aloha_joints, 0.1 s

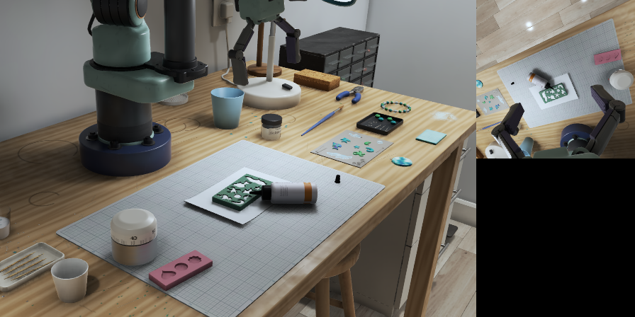R joints -22 45 95 106 67 42 151, 65 350 1011, -10 13 -99, 98 -13 -11, 92. Camera 687 749 1226, -74 -53 -42, -59 80 4
[-0.380, 0.790, 1.657, 1.851, 1.165, 0.733, 2.630, 1.00]

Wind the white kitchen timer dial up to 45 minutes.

[-0.380, 0.790, 1.657, 1.851, 1.165, 0.733, 2.630, 1.00]
